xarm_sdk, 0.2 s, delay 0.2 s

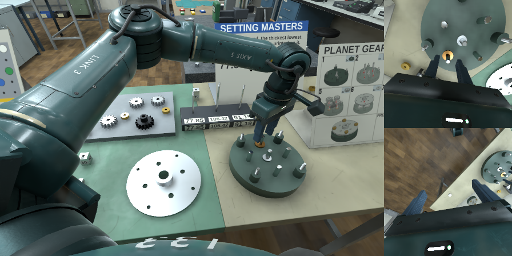R 382 -291 334, 0 0 -100, 0 100 0, 110. L 517 53 77, 0 -1 -100, -90 44 0, 40. Base. Head 30 43. Camera 100 42 443, 63 37 -69, 51 -86 0
right.set_servo_cartesian([382.1, -291.2, 334.4, 180.0, 0.0, 180.0])
right.set_gripper_position(850)
left.set_servo_cartesian([516.8, 53.2, 76.8, -179.8, -0.8, -116.1])
left.set_gripper_position(307)
base.move(0.0, 0.0, 0.0)
head.move(30.5, 43.3)

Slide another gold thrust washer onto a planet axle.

left.set_servo_cartesian([488.2, 117.1, 114.2, -179.8, -0.8, -116.1])
base.move(-0.1, 0.1, 0.0)
head.move(30.4, 43.3)
